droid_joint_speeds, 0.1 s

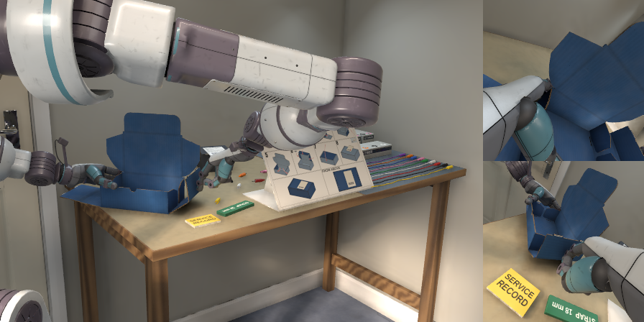R joints 68 70 -79 101 100 -34 -35, 613 -328 61, 1 10 -99, 63 78 9, 0, tips 44 96 117, 38 132 151, 7 50 80. L joints 62 44 -84 95 7 -4 141, 674 -16 55, -2 -95 -30, -98 -4 21, 119, tips 23 34 140, 29 -149 140, 6 -149 142. Torso joints 540. Base. Camera -805 -580 557, 96 13 -26, 14 -99 1

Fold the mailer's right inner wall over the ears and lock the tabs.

[0.31, -0.14, -0.05, 0.17, -0.59, -0.47, 0.47, 1.00, 0.000, 0.000, 0.000, -0.002, 0.012, -0.011, 0.000, 0.000, 0.000, 0.00, 0.00, 0.00, 0.00, 0.00, 0.01, 0.00, 0.00, 0.000, 0.000, 0.000, 0.008, -0.007, 0.011, 0.000, 0.000, 0.000, -0.001, 0.000, 0.000, 0.00]
